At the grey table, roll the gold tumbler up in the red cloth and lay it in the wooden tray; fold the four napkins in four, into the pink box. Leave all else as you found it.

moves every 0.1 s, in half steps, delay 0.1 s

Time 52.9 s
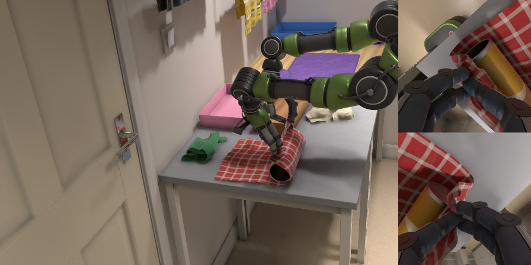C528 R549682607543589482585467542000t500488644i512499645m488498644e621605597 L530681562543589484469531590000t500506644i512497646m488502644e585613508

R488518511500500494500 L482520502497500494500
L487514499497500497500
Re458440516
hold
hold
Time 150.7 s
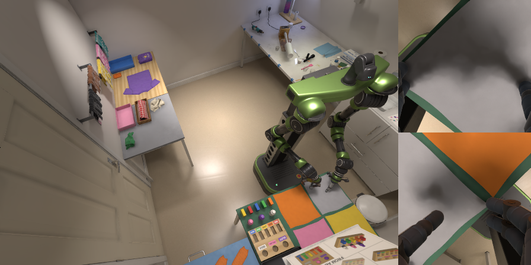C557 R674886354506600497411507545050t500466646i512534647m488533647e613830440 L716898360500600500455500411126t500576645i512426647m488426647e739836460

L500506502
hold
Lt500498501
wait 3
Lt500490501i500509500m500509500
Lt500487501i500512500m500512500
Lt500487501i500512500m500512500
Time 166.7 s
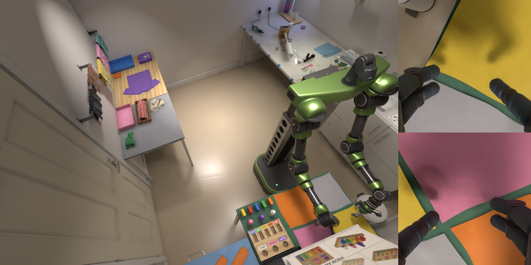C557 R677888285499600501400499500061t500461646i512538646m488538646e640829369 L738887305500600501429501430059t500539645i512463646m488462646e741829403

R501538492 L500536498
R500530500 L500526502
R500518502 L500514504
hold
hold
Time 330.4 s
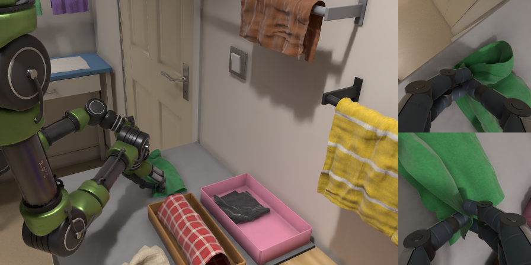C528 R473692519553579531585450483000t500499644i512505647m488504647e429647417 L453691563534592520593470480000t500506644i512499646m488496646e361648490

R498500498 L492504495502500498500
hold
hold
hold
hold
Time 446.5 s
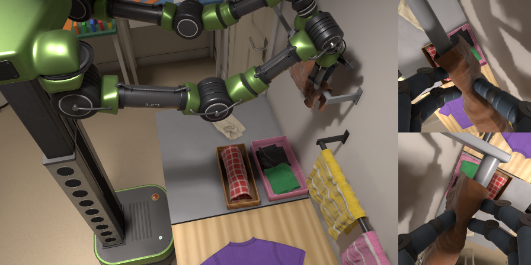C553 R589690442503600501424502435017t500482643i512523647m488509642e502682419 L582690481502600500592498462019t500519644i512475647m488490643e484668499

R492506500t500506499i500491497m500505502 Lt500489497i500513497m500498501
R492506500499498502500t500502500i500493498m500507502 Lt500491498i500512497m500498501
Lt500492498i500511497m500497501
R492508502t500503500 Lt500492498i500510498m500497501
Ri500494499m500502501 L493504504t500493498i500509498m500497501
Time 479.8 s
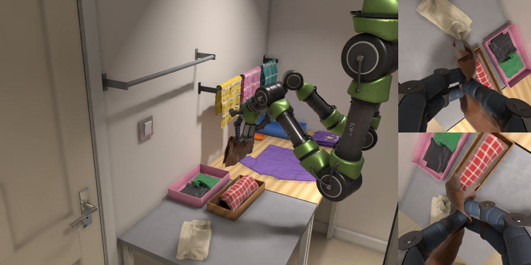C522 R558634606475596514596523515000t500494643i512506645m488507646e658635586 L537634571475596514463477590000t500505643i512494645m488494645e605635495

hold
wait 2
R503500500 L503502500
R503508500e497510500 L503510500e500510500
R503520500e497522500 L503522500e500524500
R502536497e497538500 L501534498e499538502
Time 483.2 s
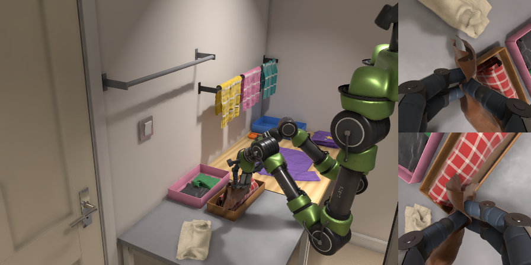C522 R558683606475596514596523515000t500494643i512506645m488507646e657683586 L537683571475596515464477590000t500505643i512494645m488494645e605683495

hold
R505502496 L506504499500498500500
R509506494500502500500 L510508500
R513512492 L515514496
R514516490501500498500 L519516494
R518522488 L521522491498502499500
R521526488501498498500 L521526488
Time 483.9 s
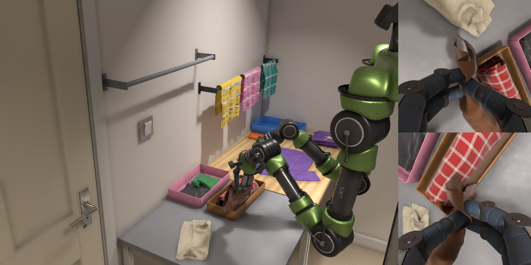C522 R559685605475596514596523514000t500494643i512506645m488507646e660684586 L539685571475596514463477590000t500505643i512494645m488494645e607684493

R521532488 L519532487498502499500
R520532489498498499500 L518532488
R517534490 L517534490498502499500
R515534493500498497500 L515534493
R512538494500498497500 L515538493498502499500
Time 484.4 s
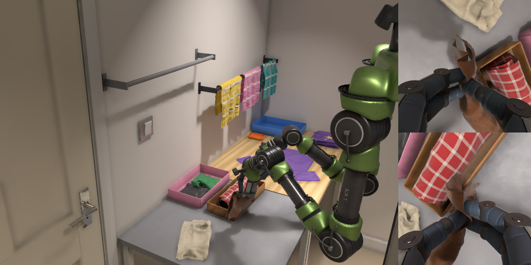C522 R563691603476596514596522515000t500494643i512506645m488507646e667684584 L543691569476596513464478591000t500505643i512494645m488494645e611684487

R512538494500498497500 L512538494498502499500
R512538494 L512536494
R513536492500498500500 L512536494500502497500
R513534492500498500500 L513534492
R517534490 L514534490500502500500
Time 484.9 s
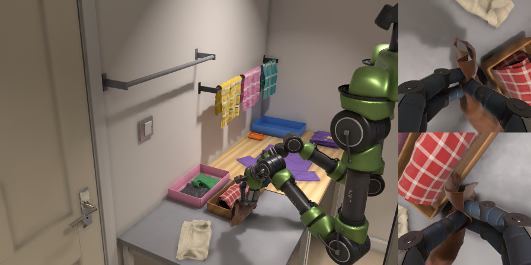C522 R565700602477596513596520517000t500494643i512506645m488507646e673683583 L546700567477597513465480592000t500505643i512494645m488494645e615683483

R517532490500498500500 L518532488
R521532488 L521532488
R521530488502498501500 L522532486500502503500
R522530486 L522530486
R524530487502498501500 L524530487
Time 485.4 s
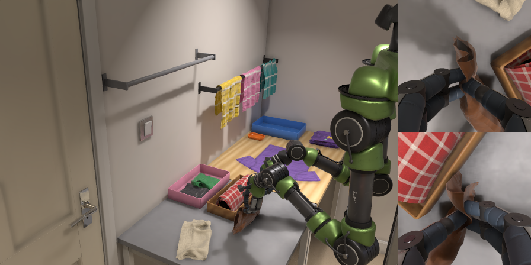C522 R569707599477596513596520518000t500494643i512506645m488507646e680683582 L549707565477596513466480592000t500505643i512494645m488494645e619683477

R525530486502498501500 L525528486502502501500
R526530484 L526530487
R526528484500498503500 L528528485500502503500
R528526485502498504500 L528528485500502503500
R528526485 L527526482500502503500
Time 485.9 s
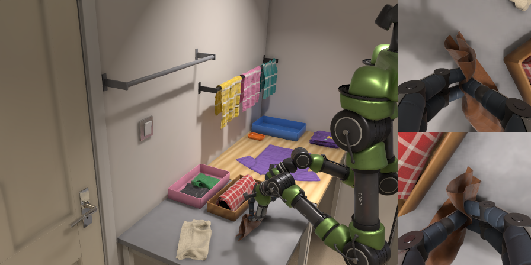C522 R574714596476596514596521519000t500494643i512506645m488507646e688681582 L555714562476596514468479592000t500505643i512494645m488494645e624681470

R528526485502498501500 L526526484500502503500
R526526484502498501500 L526526484500502503500
R526526484502498501500 L526526484500502503500
R526524484503498502500 L528524485500502503500
R528524485503496502500 L528522485500502503500
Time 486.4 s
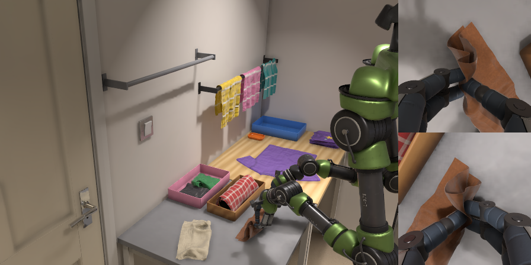C522 R580720593474596515595522521000t500494643i512506645m488507646e697678583 L560720559474596514470478593000t500505643i512494645m488494645e627679463

R529522484 L528522485500504503500
R529522484502496501500 L529522484500504503500
R529520484500498503500 L530522482
R530522482502496504500 L530522482502504504500
R530520482 L529520484
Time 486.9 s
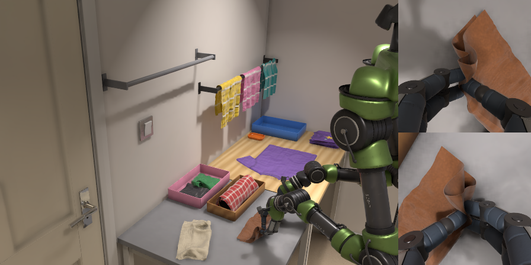C522 R586725590473595516594523524000t500494643i512506645m488507646e704675585 L566725556472595515472477593000t500505643i512494645m488494645e629676456

R526518484503498502500 L526518484
R522514486502498501500 L524514487500502503500
R517512490502498501500 L518512488
R513508492 L513508492
L508504496
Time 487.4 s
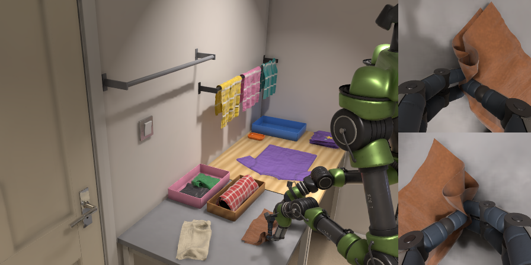C522 R591729587471594517593525526000t500494643i512506645m488507646e710672588 L572729552470594516475476594000t500505643i512494645m488494645e629673449

R504502498
hold
hold
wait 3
R497500500 L497500500
hold
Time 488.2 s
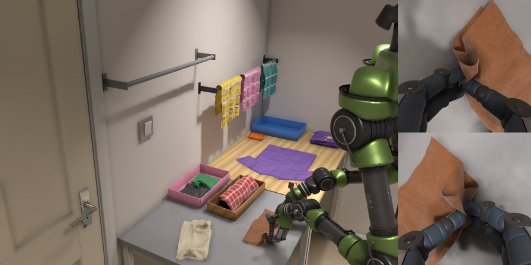C522 R592729586470594517593525526000t500494643i512506645m488507646e711672589 L573729552470594516475476594000t500505643i512494645m488494645e629672448

hold
hold
R502498501500498500500m500494497 L500498500500502500500
R503498502t500498500i500503500m500501499 L501498498t500492495i500506497m500505497
R504496501500498500500t500483502i500516502m500516501 L504496498500504500500t500512501i500488501m500487501
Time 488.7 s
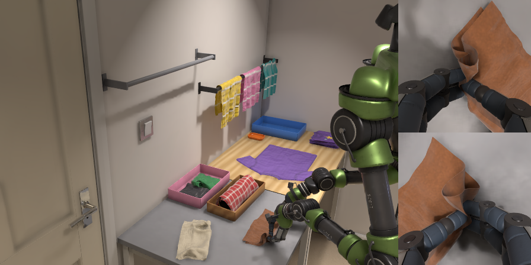C522 R592729586470594517593525527000t500494643i512506645m488507646e710672589 L572729552470594517475476594000t500505643i512494645m488494645e629673448

R506496499501498498500t500473503i500525502m500524501 L505496496t500526503i500475502m500476502
R505496496t500475502i500523501m500524501 L504496498t500530503i500472502m500472502
R505496496500498497500i500515500 L504496498498502499500t500521502i500481501m500481501
R505496496 L504496498t500509500m500491500
R504496498m500503500 L504496498t500502500i500498500
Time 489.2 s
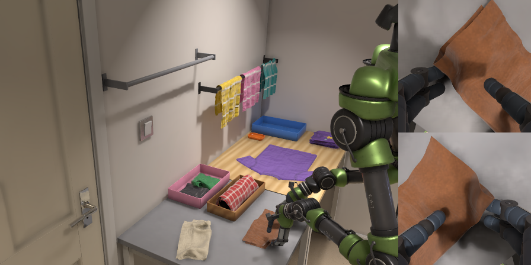C522 R593729586471594517593523528047t500467645i512531646m488531646e711672589 L573729551471594517477476594048t500533645i512468647m488468647e629672448

R504496498498498499500 L505496496498502499500
R504496498 L505496496
R504496498500498497500 L504496498
R505496496 L504496498498502499500
R505496496501498498500 L504496498
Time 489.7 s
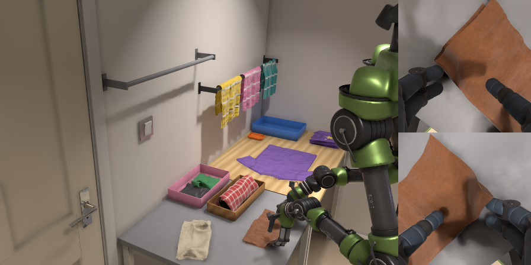C522 R594728586472595516593522529050t500466645i512533646m488533646e712671588 L574728551472595516478477595050t500534645i512467647m488467647e629672447

R505496496 L504496498
L504496498
R504498498498498499500 L504498498498500499500
hold
hold
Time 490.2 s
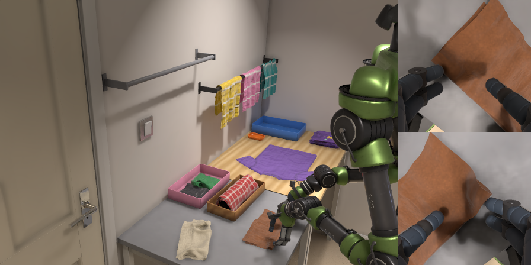C522 R595727585473595515593522530050t500466645i512533646m488533646e712671589 L575727550473595515479478595050t500534645i512467647m488467647e629672446

hold
hold
R500494500 L500492500500502500500
R502490501501500498500 L498486499
R500482503 L496474495500502497500
R500476503501498498500 L495468494498504496500
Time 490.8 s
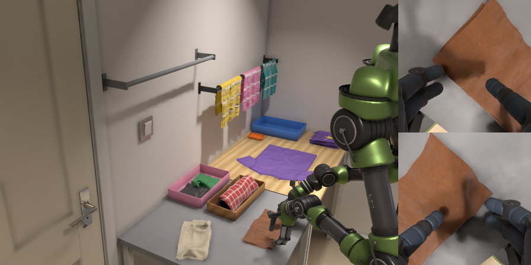C522 R595726585473595515593521530050t500466645i512533646m488533646e712671588 L575726550473595515479479595050t500534645i512467647m488467647e630672447

R499470502500496497500 L491456491498504496500
R499464502500496497500 L488452489498504496500
R498460503501494496500 L483448483498502496500
R495460504500490493500 L479450481498502496500
R489462502501484491500 L475452477499502494500
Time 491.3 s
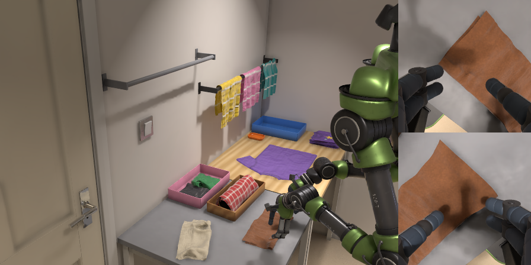C522 R595719586475596515592519533050t500466645i512533646m488533646e712671587 L573716547477596515481481596050t500534645i512467647m488467647e634672449

R483464500500480490500 L470456476
R478470497500478490500 L466458476503500495500
R473474493500478490500 L463462476503500495500
R470480491500476490500 L461464475503500495500
R468482490500476490500 L458468476505498496500
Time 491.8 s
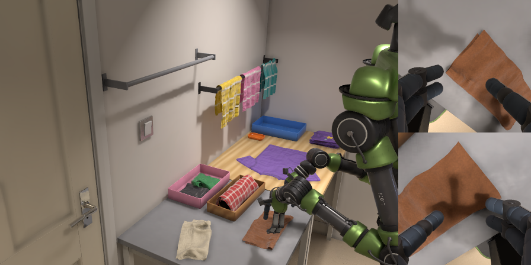C522 R591712585480597512587512547050t500466645i512533646m488533646e703676583 L566707542480597516481480596050t500534645i512467647m488467647e642673458

R466486489498476489500 L457470474506498495500
R468488487498476489500 L455474473508498496500
R466488486499476492500 L454476472508498496500
R466490486499474492500 L454478472508498496500
R466492486499474492500 L451482473508498496500
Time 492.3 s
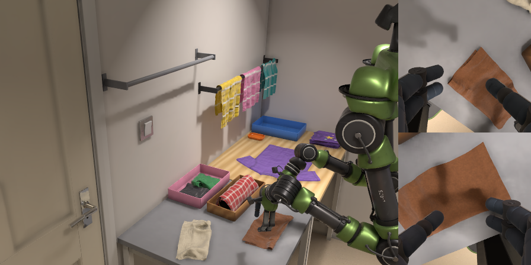C522 R583709582486599508578506563050t500466645i512533646m488533646e689681583 L556700537483596521479475595050t500534645i512467647m488467647e644676472

R466494486500476490500 L451484473508496496500
R464494485500476490500 L451488473510496497500
R464494485499476492500 L451488473510496497500
R469496485497478493500 L457492474510496497500
R475498487499482494500 L465494477508496496500
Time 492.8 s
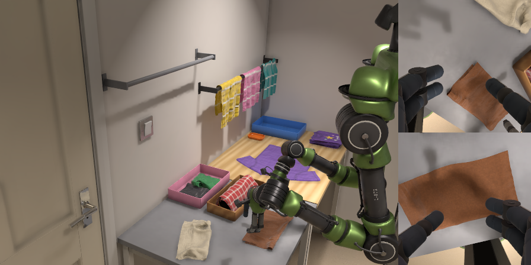C522 R576708579491599505564502577050t500466645i512533646m488533646e674683584 L545697531485595528476469592050t500534645i512467647m488467647e638680483

R481498492499486494500 L473496483
R487498494500490497500 L479496488504498498500
R493498495500494497500
L498498496
hold
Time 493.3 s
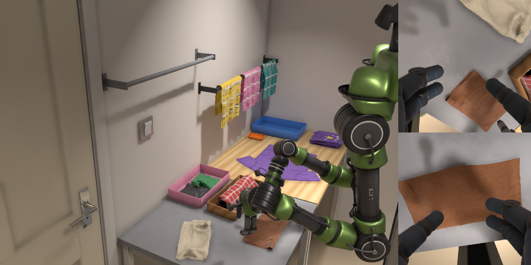C522 R572708577494600504557500582050t500466645i512533646m488533646e666684585 L539697528487594531473466590050t500534645i512467647m488467647e632681487

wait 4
R503500500
hold
hold
R504504498500498500500
R505510496498496499500
R506520492498494496500
R505526489496492495500
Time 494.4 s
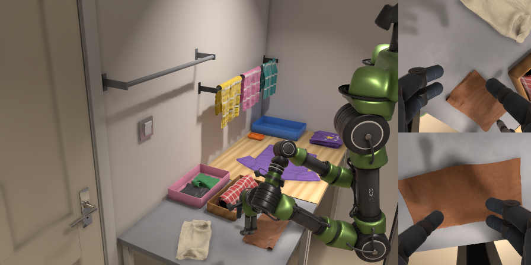C522 R572709577495600504556500583050t500466645i512533646m488533646e666684585 L540697528487594531473466590050t500534645i512467647m488467647e632681487

R506536487496490495500
R506542487496490495500
R505548489496492495500
R505548489498494496500
R503550492
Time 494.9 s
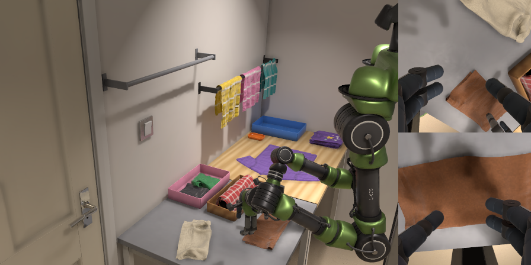C522 R573717574499600501551500586050t500466645i512533646m488533646e666684585 L540697528487594531473466590050t500534645i512467647m488467647e632681487

R503548495
R502544497
R504538498
R503530500
R503522500
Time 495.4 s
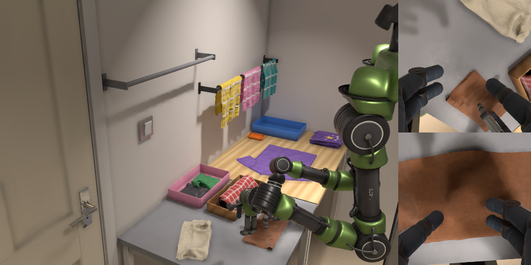C522 R574727573500600500550500587050t500466645i512533646m488533646e668684585 L540697528487594531473466590050t500534645i512467647m488467647e632681487

hold
hold
hold
R501500498
R501506498
R500512500
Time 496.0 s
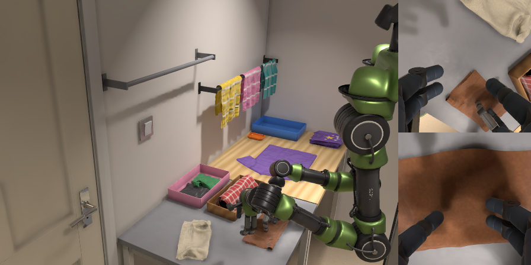C522 R574730573500600500550500587050t500466645i512533646m488533646e668684585 L540697528487594531473466590050t500534645i512467647m488467647e632681487

R502514501
R502514501
R503512500
R503510500
R503508500
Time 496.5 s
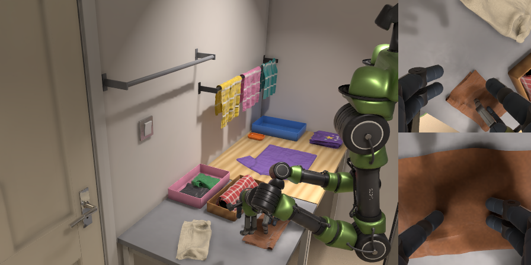C522 R574733573500600500550500587050t500466645i512533646m488533646e668684585 L540697528487594531473466590050t500534645i512467647m488467647e632681487

hold
R503506500
R503504500 L502500501
Ri500500501m500500501
hold
Rt500499501
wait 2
Rt500505500i500495500m500495500
hold
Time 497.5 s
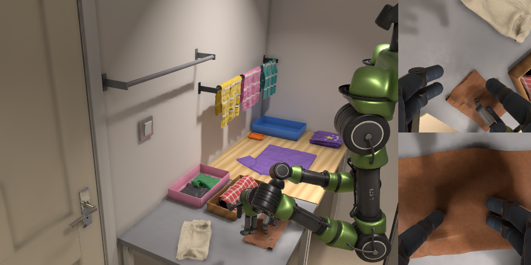C522 R574733573499600501550500587049t500466646i512533647m488533647e668684585 L540697528487594531473466590050t500534645i512467647m488467647e632681487

Rt500506500i500495500m500495500
Rt500506500i500495500m500495500
Rt500505500i500495500m500495500
R503504500t500505500i500495500m500495500
Rt500505500i500495500m500495500
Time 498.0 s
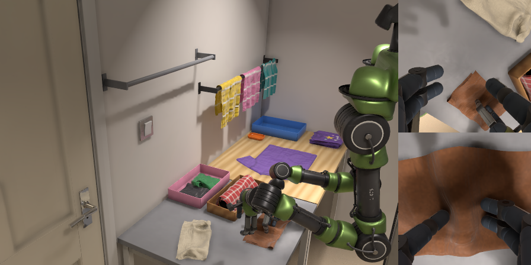C522 R574733573499600500550500587036t500473646i512526647m488526647e668684585 L540697528487594531473466590050t500534645i512467647m488467647e632681487

Rt500505500i500495500m500495500
Rt500505500i500495500m500495500
Rt500505500i500495500m500495500
R502506501t500505500i500495500m500495500
Rt500505500i500495500m500495500
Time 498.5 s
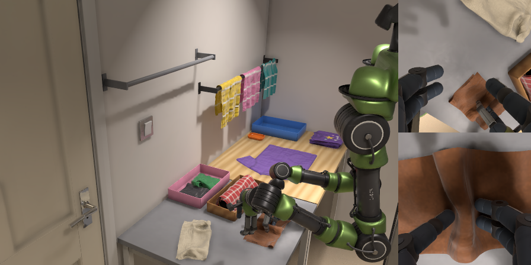C522 R574733573499600500550500587022t500480645i512520647m488520646e669684585 L540697528487594531473466590050t500534645i512467647m488467647e632681487

Rt500505500i500495500m500495500
R503504500t500504500i500495500m500496500
Rt500504500i500495500m500496500
Rt500504500i500495500m500496500
Rt500504500i500495500m500496500
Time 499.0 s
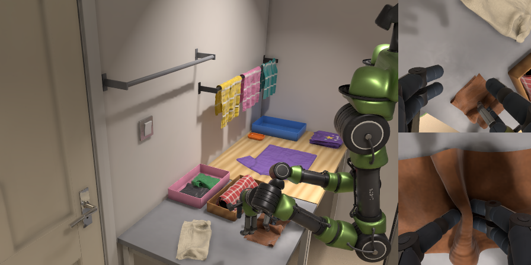C522 R573733573499600500550500587009t500487645i512513646m488513646e668684585 L540697528487594531473466590050t500534645i512467647m488467647e632681487

Rt500504500i500496500m500496500
R503506500t500504500i500496500m500496500
Rt500504500i500495500m500496500
Rt500504500m500496500
R503504502t500499500i500495500m500495500
Ri500499500m500495500
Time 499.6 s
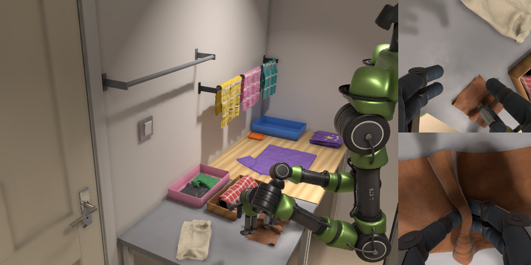C522 R573733573499600500550500587001t500491646i512508647m488509647e668684585 L540697528487594531474466590050t500534645i512467647m488467647e632681487

Rm500494500
Rm500494500
Ri500499500m500496500
Rt500508497i500493497m500494497
R501504498t500516493i500487494m500490494
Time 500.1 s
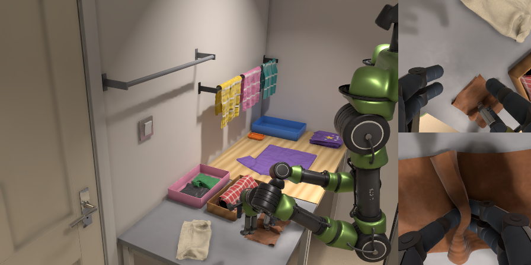C522 R574733573499600500550500587001t500488646i512508647m488504647e668684585 L540697528487594531474466590050t500534645i512467647m488467647e632681487

Rt500521490i500484492m500486492
Rt500520490
R503504500
hold
R503506500
hold
R503504500
hold
hold
hold
R503506500
hold
hold
R503504500
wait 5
R503506500
hold
R503504500
hold
hold
hold
hold
R503498500 L500496500502500501500
R503490500 L496494499503498500500
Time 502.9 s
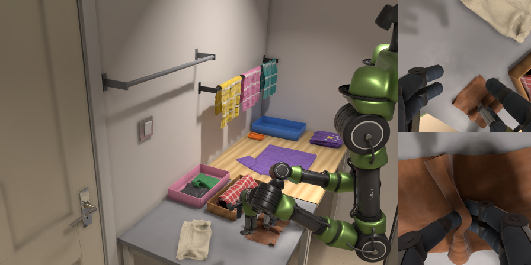C522 R573733573499600500550500587000t500490645i512506646m488505646e668684585 L540697528487594531473466590050t500534645i512467647m488467647e632681487

R503476500 L490490500504498498500
R502464501 L487488501504498498500
R502452501 L484484501507498497500
R502444501 L482482502508496496500
R503440500 L478480504508496496500
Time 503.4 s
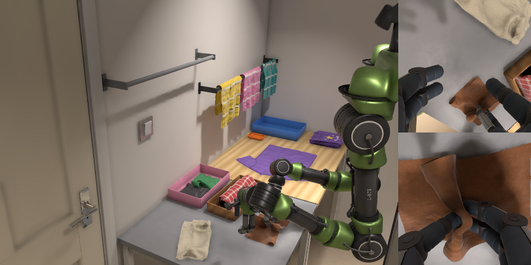C522 R574727573500600500550500587000t500491645i512505646m488505647e668684585 L537695528488593534472464589050t500534645i512467647m488467647e629682487

R501438498 L477482505508496496500
R501438498500498503500 L477482505508496496500
R500438500 L478482507508496496500
R502438501503500502500 L477484508506498495500
R500438503506500502500 L478486511506498495500
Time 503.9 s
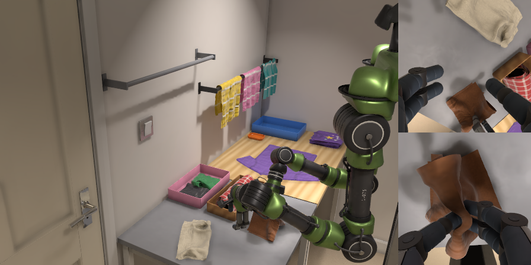C522 R573714573498600501549500587000t500491645i512505646m488505647e666684585 L532691529490591539468460586050t500534645i512467647m488467647e622683488

R499440502509500504500 L476490513506498495500
R495440504512500504500 L477492515506498495500
R494440505512500504500 L477492515505498496500
R494440505512500504500 L477494518505498496500
R491440509514500505500 L477494518505498496500
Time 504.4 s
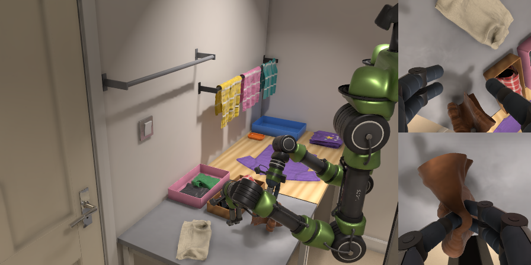C522 R572701574496600508549496587000t500491645i512505646m488505647e660684585 L526689532493590543465457583050t500534645i512467647m488467647e614684488

R486442512515498506500 L477494518503498495500
R481446516515498506500 L477494518503498495500
R479448519515498506500 L477494518
R477452523517498504500 L479496519505498496500
R473454525517498504500 L479496519
